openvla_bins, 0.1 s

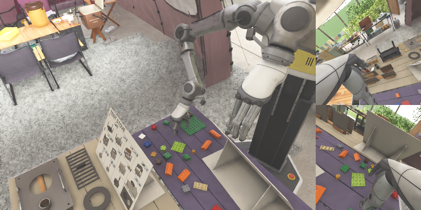R 129 133 1283, 16 80 58, -80 45 -40, 50, tips 11 5 134, 17 97 135, 7 47 80, -10 43 71. L 217 30 588, 8 74 67, 68 -53 51, 104, tips 9 10 133, 25 -112 135, 7 -113 135, -11 -113 131. Base. Camera 1057, -7 -74 -67

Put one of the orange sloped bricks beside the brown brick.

128 142 115 123 129 123 125 128 128 128 128 128 128 128 128 128 128 128 128 128 128 128 128 128 128 255 128 128 128 128 128 128 128 128 128 128 128 128 128 128 128
